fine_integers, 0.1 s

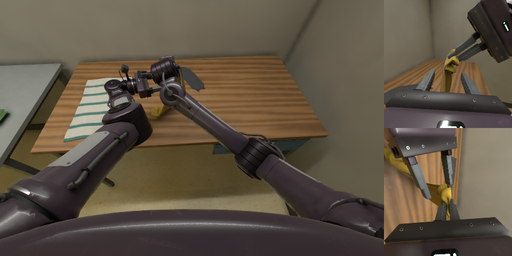R 682 83 1053, 78 1 -62, 62 14 77, 7. L 687 121 1016, 32 -95 -3, -94 -32 -8, 65. Base. Head 0 56. Camera 129 1 1476, 56 0 -83, 0 -100 0
68191,8281,105297,15499,17853,7541,740,68703,12094,101571,14478,-11259,14867,6473,0,0,0,16,9770

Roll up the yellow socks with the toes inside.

68192,8306,105290,15499,17843,7545,700,69489,9581,101419,14605,-11274,14883,6473,24,-15,-1,41,9780
